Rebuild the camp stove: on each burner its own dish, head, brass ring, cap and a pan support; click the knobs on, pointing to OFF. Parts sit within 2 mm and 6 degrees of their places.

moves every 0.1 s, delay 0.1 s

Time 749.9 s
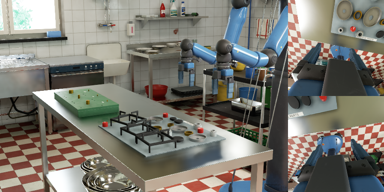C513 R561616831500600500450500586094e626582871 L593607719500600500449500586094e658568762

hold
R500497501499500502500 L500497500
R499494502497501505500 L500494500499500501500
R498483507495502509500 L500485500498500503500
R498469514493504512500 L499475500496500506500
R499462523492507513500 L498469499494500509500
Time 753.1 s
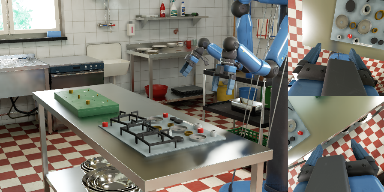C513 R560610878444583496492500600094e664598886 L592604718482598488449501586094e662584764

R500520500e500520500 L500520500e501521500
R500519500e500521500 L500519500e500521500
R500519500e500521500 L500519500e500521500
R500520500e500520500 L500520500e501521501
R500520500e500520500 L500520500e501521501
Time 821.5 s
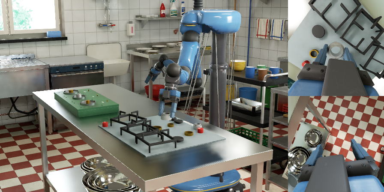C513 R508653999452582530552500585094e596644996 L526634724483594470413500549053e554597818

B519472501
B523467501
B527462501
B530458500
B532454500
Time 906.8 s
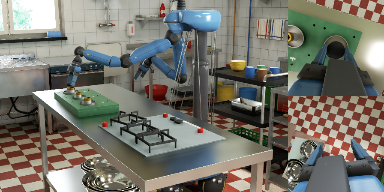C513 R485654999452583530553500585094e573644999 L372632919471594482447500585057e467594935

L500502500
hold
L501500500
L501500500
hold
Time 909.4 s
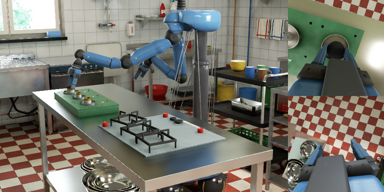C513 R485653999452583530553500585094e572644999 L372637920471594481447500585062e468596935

hold
hold
L500497500
L501492500
L502486499500500500490
L503483498
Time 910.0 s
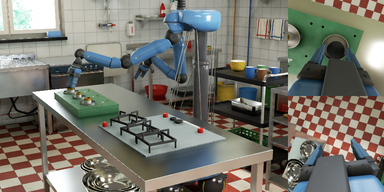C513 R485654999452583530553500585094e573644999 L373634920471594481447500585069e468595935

L509486492500498500500
L518493485500495500500
L528498476500493500500
L536500469500491500500
L541500466500490500500
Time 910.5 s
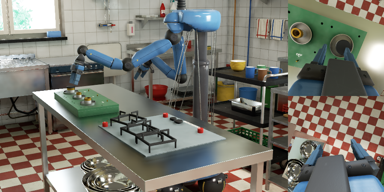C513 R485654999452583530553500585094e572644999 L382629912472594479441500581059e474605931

L543500465500490501500
L543500464500490502500
L543500463499490504500
L542500463499489505500
L542500463499489505500
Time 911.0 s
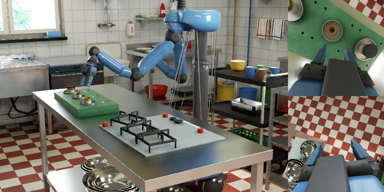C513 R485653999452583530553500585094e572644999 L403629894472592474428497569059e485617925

L543500463498490504500
L543500463498490503500
L542500463498489503500
L543500464499489502500
L543500464499490501500
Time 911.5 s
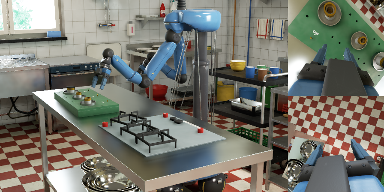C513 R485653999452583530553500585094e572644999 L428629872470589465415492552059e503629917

L543500464499490501500
L543499464499489501500
L544499464499489500500
L544500464499490499500
L543500464499490499500
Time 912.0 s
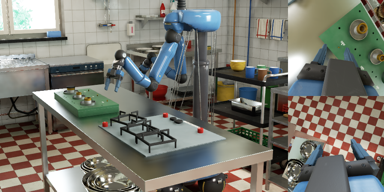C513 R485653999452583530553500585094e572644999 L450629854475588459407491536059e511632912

L543500464499490499500
L544500465500490499500
L544500465500489500500
L543499464500489500500
L543499465500490499500
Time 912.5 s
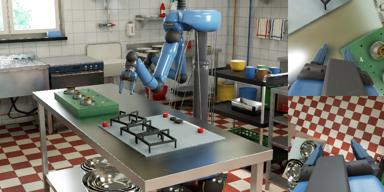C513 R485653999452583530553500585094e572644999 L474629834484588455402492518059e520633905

L544499465500490499500
L544500465500489499500
L544500465501489498500
L544500466502490498500
L544500466502490499500
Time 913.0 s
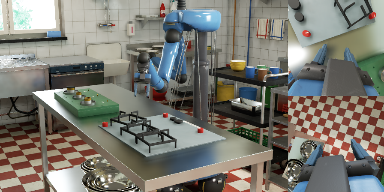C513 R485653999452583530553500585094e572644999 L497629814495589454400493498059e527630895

L544500466502490499500
L544500466503490498500
L544500466504490498500
L543500466505489499500
L543503467505489499500
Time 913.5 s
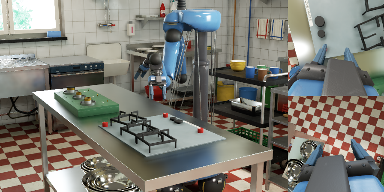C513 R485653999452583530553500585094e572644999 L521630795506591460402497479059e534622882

L543508468504490499500
L539518470503491499500
L533529474501492499500
L523534481500495500500
L513533489500497500500
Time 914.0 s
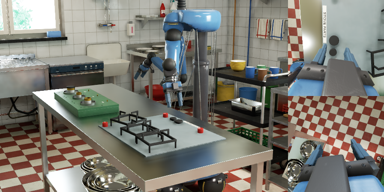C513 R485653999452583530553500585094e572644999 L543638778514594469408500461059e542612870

L505525495
L500515499
L499506501499500500500
L499502501
hold
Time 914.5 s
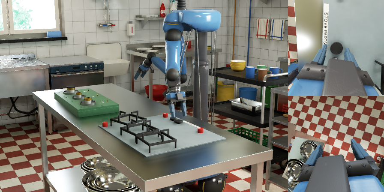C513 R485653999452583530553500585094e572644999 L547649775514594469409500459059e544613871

hold
L500500500
L500500500
L500500500
hold
L500500500
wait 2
L498503499
L497507498
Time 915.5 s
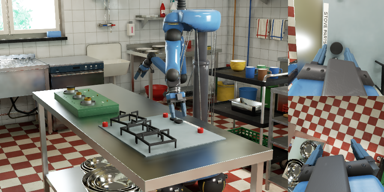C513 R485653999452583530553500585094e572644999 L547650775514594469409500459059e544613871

L498510498
L500511499
L500509500
L500507500
L500505500
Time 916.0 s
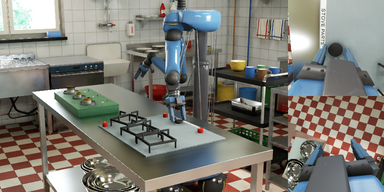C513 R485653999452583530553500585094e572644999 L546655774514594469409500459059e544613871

hold
L500501500
L500500500500500500460
L500500501500500500460
L501499500500500500460
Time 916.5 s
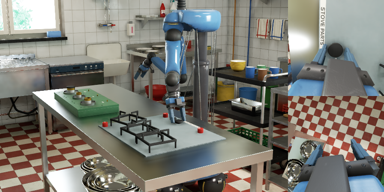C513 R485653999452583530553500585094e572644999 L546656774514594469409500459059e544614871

L501500500
hold
L500500500500500500490
L499499500500500500490
L499494501500500500490
L497486502
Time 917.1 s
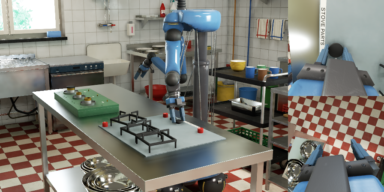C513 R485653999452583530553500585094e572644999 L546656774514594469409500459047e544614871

L490472505500501500500
L482460509
L473457514500502500500
L466461517500503500500
L459471520500504500500
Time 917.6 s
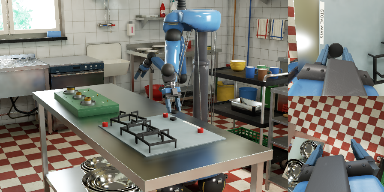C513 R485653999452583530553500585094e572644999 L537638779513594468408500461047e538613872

L454481523500504500500
L451491524500504500500
L450497524500504500500
L450499525501504500500
L451500525501504500500
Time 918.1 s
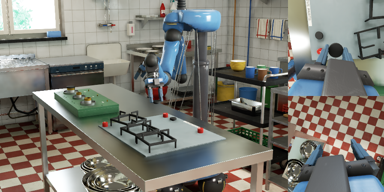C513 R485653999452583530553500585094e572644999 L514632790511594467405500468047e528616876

L451499524500504500500
L451499525500504500500
L451499525500504501500
L451500525500504501500
L451500525500505500500
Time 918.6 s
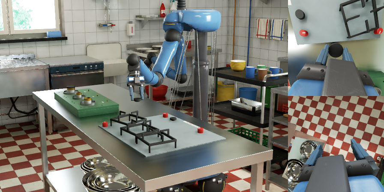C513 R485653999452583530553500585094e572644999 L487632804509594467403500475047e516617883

L451499524500505500500
L450499524500504500500
L450499525500504500500
L451499525500504500500
L451499525500504501500
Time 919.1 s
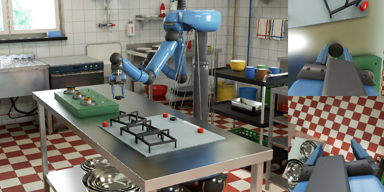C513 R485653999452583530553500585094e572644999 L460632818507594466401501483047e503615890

L451498524500505501500
L451499524500505500500
L452499524500504500500
L453499524500504501500
L458498522500504501500
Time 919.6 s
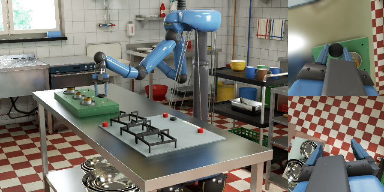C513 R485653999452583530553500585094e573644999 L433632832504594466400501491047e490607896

L464498519500503501500
L472499514500502501500
L480499510500502500500
L488499506
L494500503
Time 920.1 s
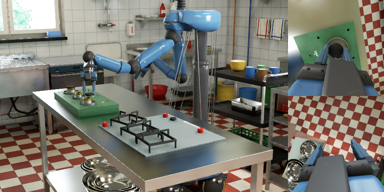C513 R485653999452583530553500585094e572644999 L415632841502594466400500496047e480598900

L498501501
L500503501
hold
L501501500
hold
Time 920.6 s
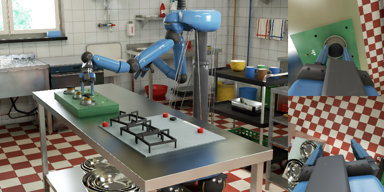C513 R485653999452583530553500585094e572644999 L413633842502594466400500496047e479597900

hold
L500499500
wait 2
L500501500
L500503500
L501504500
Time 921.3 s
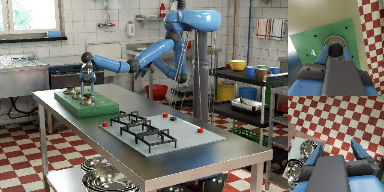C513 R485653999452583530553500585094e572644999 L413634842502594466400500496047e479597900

L501503500
L500503500
L500502500
L500502500
L500502501
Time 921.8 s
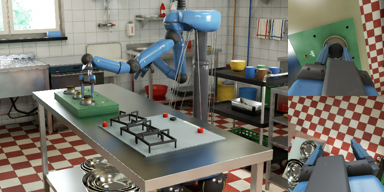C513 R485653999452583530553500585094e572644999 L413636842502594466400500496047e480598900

L500502501
hold
hold
L500500500500501500512
hold
hold
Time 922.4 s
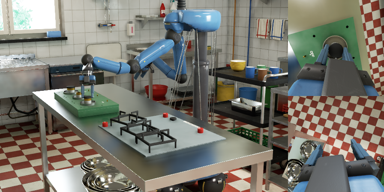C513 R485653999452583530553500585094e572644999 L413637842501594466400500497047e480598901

hold
hold
hold
L501497500
L501491500
L501486499500500500490
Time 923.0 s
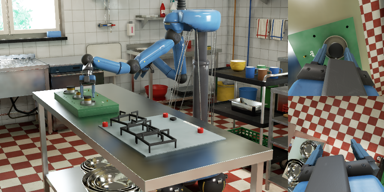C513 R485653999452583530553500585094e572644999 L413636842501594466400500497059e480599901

L503483498
L511487496500503500500
L522493491500507500500
L533499486500510500500
L543500481500512500500
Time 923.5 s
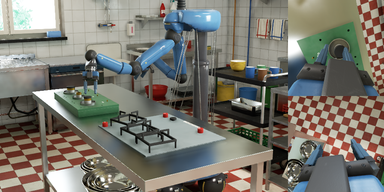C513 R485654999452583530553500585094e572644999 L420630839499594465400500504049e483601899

L549500479500514500500
L550500478500515500500
L550500479500515499500
L550500479500514499500
L550500479500514500500
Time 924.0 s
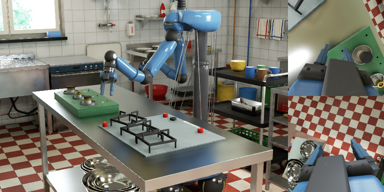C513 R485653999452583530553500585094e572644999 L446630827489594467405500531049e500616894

L550500478500515500500
L550500478499515500500
L550500479499515500500
L550500479498515500500
L550500479498515500500
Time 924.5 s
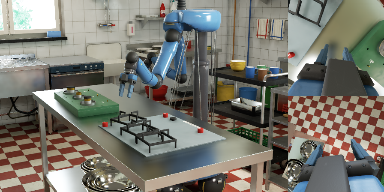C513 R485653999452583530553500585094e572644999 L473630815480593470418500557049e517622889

L550499479498514500500
L550499479498514499500
L550500479498515499500
L550500479498515499500
L551500479498515498500
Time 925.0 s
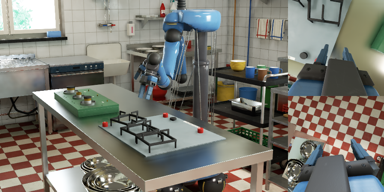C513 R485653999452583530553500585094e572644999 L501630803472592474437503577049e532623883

L551500479499515498500
L550503480500514498500
L550508480500514498500
L546517482501513499500
L539529485502511499500
